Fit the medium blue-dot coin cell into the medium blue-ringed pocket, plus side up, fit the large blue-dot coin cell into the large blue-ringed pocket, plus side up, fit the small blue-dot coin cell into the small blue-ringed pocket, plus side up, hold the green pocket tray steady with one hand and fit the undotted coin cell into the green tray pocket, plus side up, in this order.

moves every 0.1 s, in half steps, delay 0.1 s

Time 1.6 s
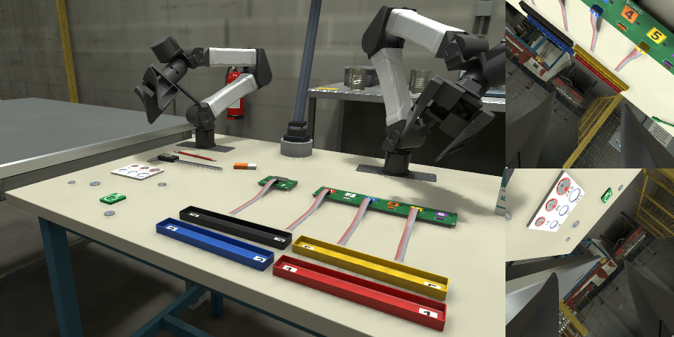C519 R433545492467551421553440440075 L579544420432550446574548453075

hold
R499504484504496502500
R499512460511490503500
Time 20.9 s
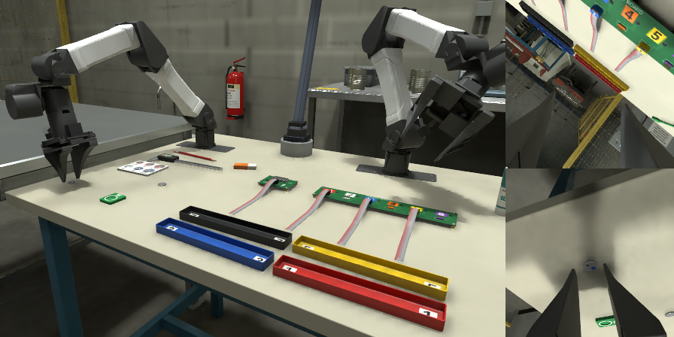C519 R392575454527595485562495578031 L579544420432550446574548453075

hold
hold
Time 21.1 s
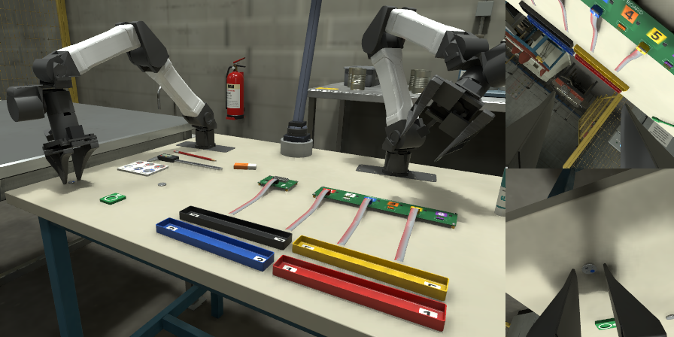C519 R392576454526595485562495578031 L579544420432550446574548453075

R501506499501500499483
hold
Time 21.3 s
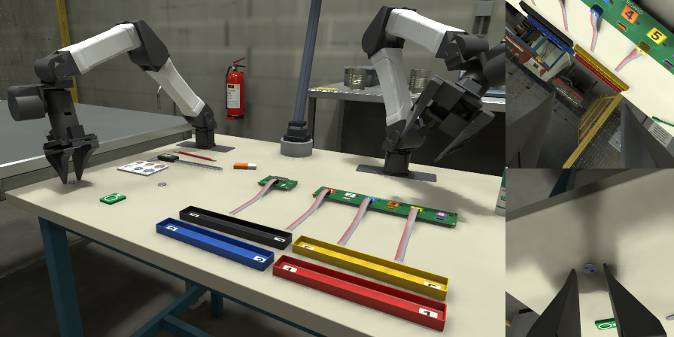C519 R392576454526595485562496578031 L579544420432550446574548453075

hold
hold
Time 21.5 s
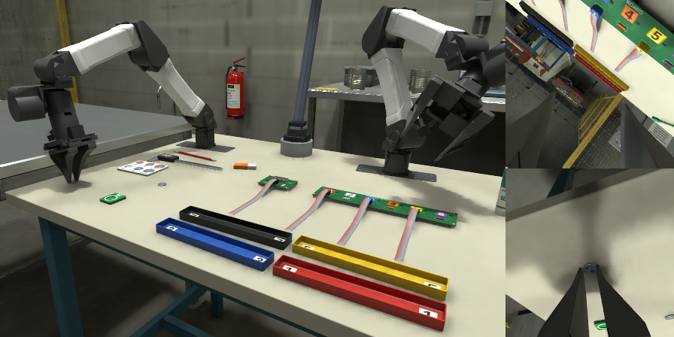C519 R392576454527595486562494578015 L579544420432550446574548453075

R499502496499502501500
R503494500496514501500
R508484506492530500500
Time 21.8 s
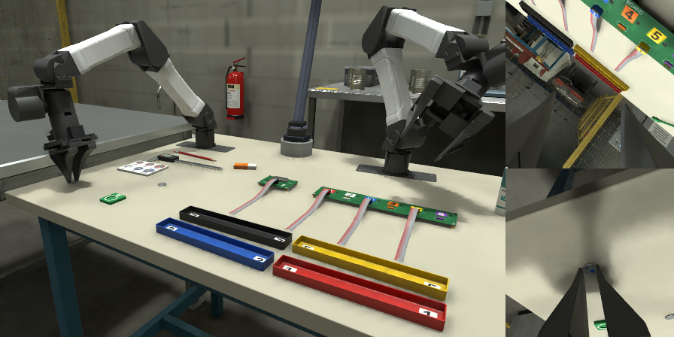C519 R392576454526595486562495578015 L579544420432550446574548453075

R518474517489548499500
R525470528487560501500
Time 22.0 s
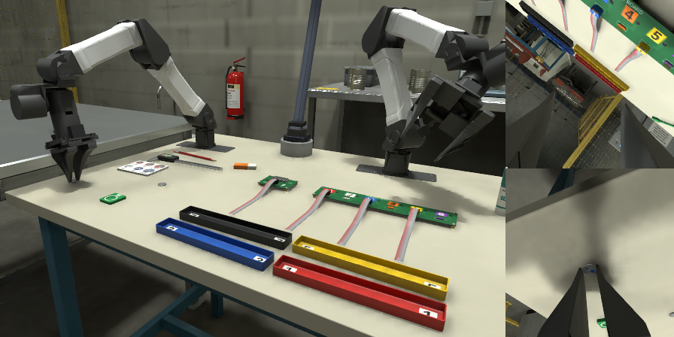C519 R393575455525595481569496573015 L579544420432550446574548453075

R532474536486568499500
R536480537486568499500
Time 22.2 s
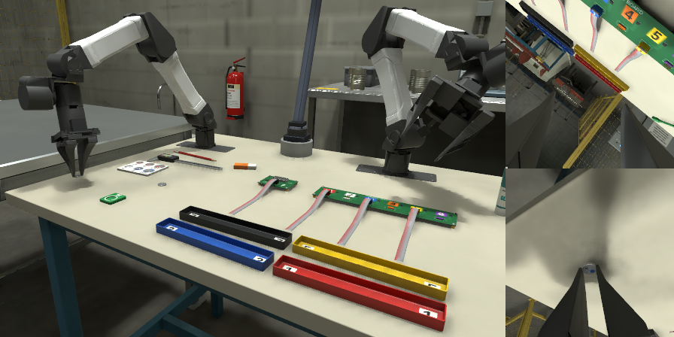C519 R395572457520594473581499558015 L579544420432550446574548453075

R539488540487568498500
R540494545487568498500
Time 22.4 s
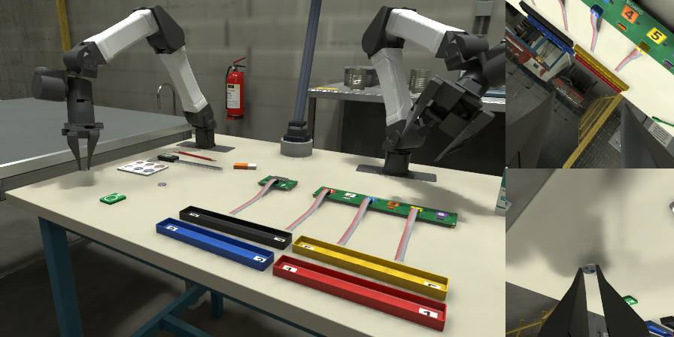C519 R398570460513593465592502539015 L579544420432550446574548453075

R540498548486570499500
R536500549486570499500
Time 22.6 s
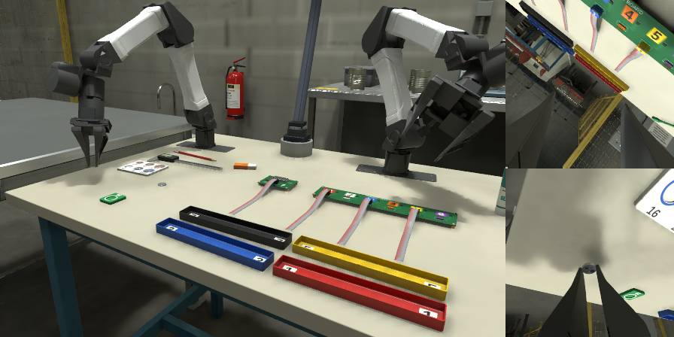C519 R402569464505591459598502517015 L579544420432550446574548453075

R536504549486570499500
R537508545486568499500
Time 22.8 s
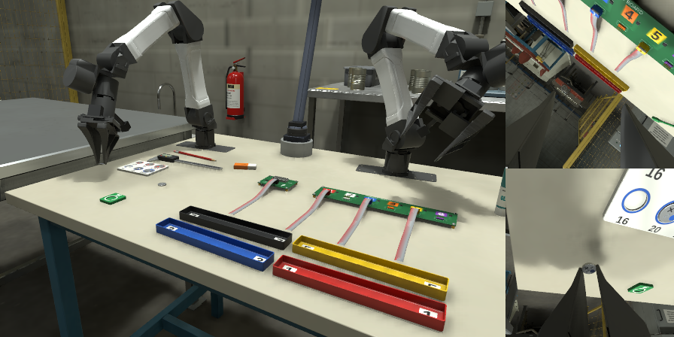C519 R405569467498589455600503501015 L579544420432550446574548453075

R536510540487564498500
R531512534489558499500
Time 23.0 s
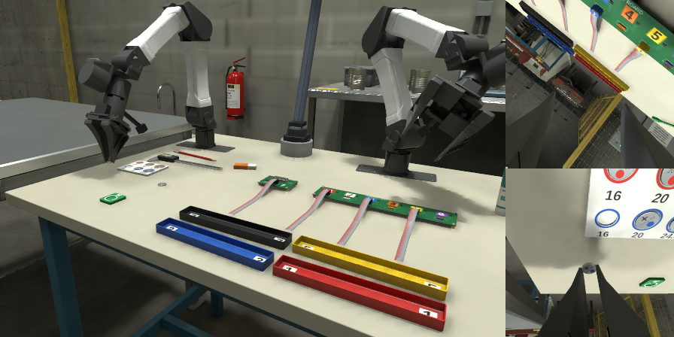C519 R409570473485587453596502473015 L579544420432550446574548453075

R523512528492546500500
R515514519494532500500
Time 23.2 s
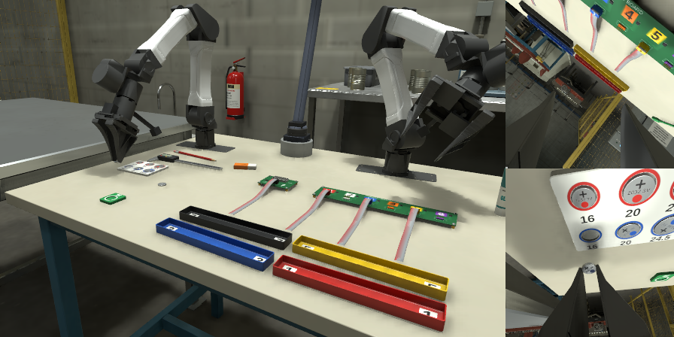C519 R411571475478585453591500458015 L579544420432550446574548453075

R511512512496518498500
R505510509497508500500
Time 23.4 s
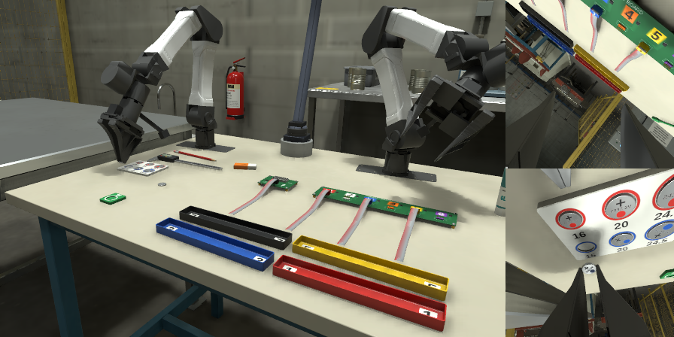C519 R413572478471584454583499444015 L579544420432550446574548453075

hold
R501502501
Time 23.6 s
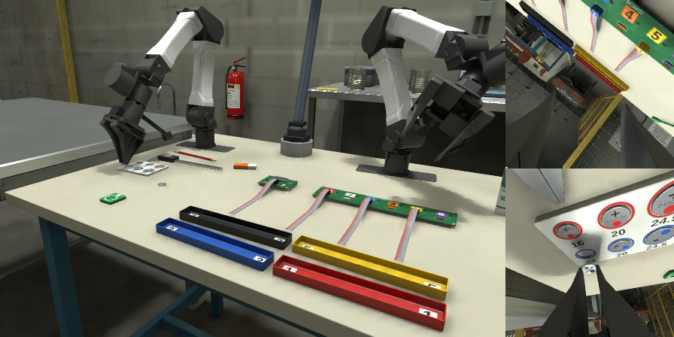C519 R414573479470584455581498442015 L579544420432550446574548453075

hold
hold
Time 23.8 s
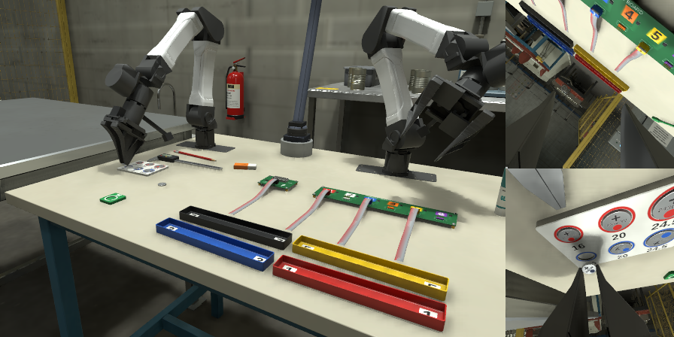C519 R414574479470584454581498442015 L579544420432550446574548453075

R503504506500502500496
R505508509500502500509
R507508510
